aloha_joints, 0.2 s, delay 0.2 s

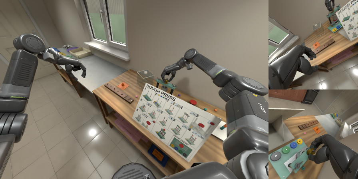R joints 83 56 -76 55 114 -75 -63, 558 -415 224, 0 0 -100, 53 85 0, 21, tips 15 29 125, 24 64 126, 6 65 126, -10 40 66, -21 39 59. L joints 74 25 -31 70 69 -96 -25, 587 175 338, 0 0 -100, -58 82 0, 27, tips 15 -26 125, 24 -68 125, 6 -68 125, -10 -40 66, -21 -39 59. Torso joints 363. Base. Head -15 42. Camera 76 -23 641, 71 -19 -68, -26 -97 0
[1.287, 0.433, -0.546, 1.229, 1.204, -1.669, -0.428, 0.28, 0.015, -0.026, 0.125, 0.024, -0.068, 0.125, 0.006, -0.068, 0.125, -0.010, -0.040, 0.066, -0.021, -0.039, 0.059, 1.440, 0.974, -1.319, 0.962, 1.997, -1.315, -1.092, 0.22, 0.015, 0.029, 0.125, 0.024, 0.064, 0.126, 0.006, 0.065, 0.126, -0.010, 0.040, 0.066, -0.021, 0.039, 0.059, 0.363, 0.000, 0.000, 0.000, -0.261, 0.734]

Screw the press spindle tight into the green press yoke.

[1.286, 0.433, -0.546, 1.230, 1.204, -1.669, -0.427, 0.28, 0.015, -0.026, 0.125, 0.024, -0.067, 0.125, 0.006, -0.068, 0.125, -0.010, -0.040, 0.066, -0.022, -0.039, 0.059, 1.437, 1.106, -1.366, 1.253, 1.801, -1.054, -0.534, 0.03, 0.019, 0.060, 0.112, 0.021, 0.050, 0.121, 0.006, 0.050, 0.119, -0.010, 0.040, 0.063, -0.020, 0.039, 0.056, 0.363, 0.000, 0.000, -0.001, -0.261, 0.734]
